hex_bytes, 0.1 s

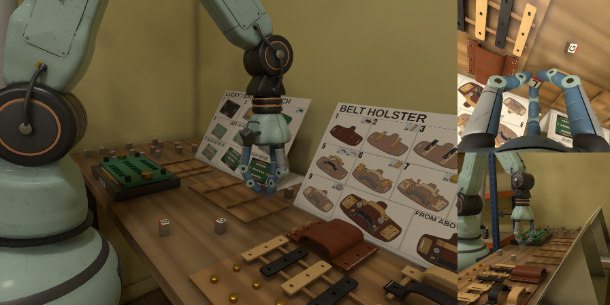R 83 224 545, 4 100 -8, -51 9 85, 16, tips 0 -13 146, 14 9 146, -16 9 146. Base. Camera 337, 1 27 96, 100 -3 0

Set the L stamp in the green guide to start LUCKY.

8569767E08007F87FCFE5800800800800800800800800800800800800
